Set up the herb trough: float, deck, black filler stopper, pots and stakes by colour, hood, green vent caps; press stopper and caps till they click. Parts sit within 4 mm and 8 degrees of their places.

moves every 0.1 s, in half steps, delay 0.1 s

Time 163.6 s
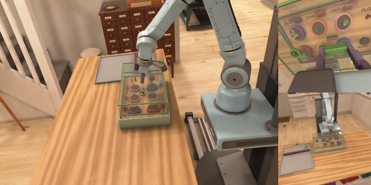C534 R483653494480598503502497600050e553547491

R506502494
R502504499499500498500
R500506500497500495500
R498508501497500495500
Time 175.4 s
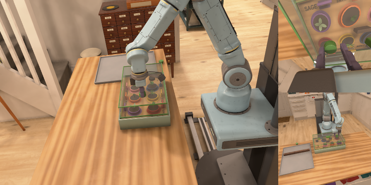C534 R483654469500600501499499600038e543551485

R499440502
R503422518
R509420538500500500504
R517454568
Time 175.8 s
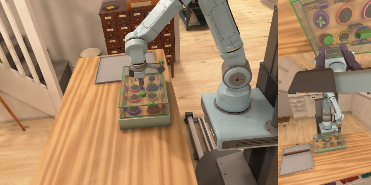C534 R483640472500600501499499600038e554547485

R522496594
R524520608
R526524606
R526526606
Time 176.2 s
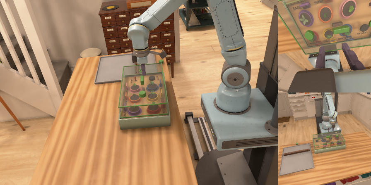C534 R488638489500600500499500600042e558546488

R526526606
R526524606
R525524604
R525526604
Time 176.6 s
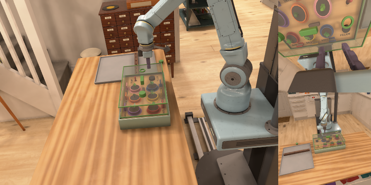C534 R493644513500600500499500600042e558546495

R526526606e493514552
R526524606
R526524606
R525526604
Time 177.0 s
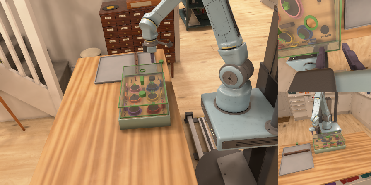C534 R499649536500600500499500600042e556549506

R524526606
R524524606
R525524604
R526524602
